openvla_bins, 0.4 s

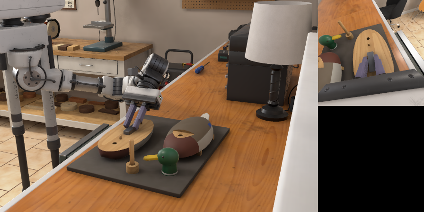R -82 55 1131, -33 83 -46, -90 -14 40, 20. Base. Camera 1508, -1 -94 -33

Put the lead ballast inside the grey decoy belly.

128 128 128 128 128 128 83 128 128 128
